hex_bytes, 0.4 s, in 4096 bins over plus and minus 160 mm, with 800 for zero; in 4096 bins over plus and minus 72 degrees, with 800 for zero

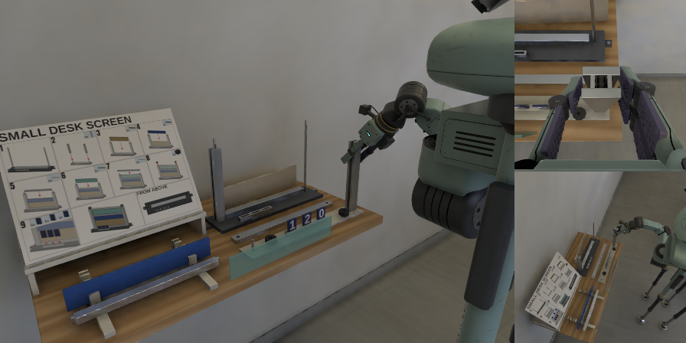R 272 330 1017, -39 74 55, 81 -1 58, 44. Base. Camera 1310, -1 34 94, 100 3 0

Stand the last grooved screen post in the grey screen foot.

800800800800800800FFD800800800
